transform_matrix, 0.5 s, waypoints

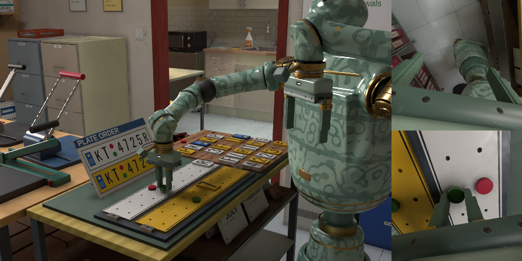R 534 -229 56, 0 1 -100, 56 -83 -1, 26. L 365 266 357, 0 0 -100, 0 -100 0, 110. Base. Camera 946 1026 629, -37 -89 -28, -92 39 -1
right matrix: 0.829 0.559 0.003 0.534 0.559 -0.829 0.011 -0.229 0.008 -0.007 -1.000 0.056; gripper: 0.026
left matrix: 1.000 0.000 -0.003 0.365 0.000 -1.000 -0.001 0.266 -0.003 0.001 -1.000 0.357; gripper: 0.110
base: 0.000 0.000 0.000

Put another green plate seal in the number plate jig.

right matrix: 0.826 0.564 0.014 0.535 0.564 -0.826 0.011 -0.229 0.018 -0.001 -1.000 0.044; gripper: 0.016
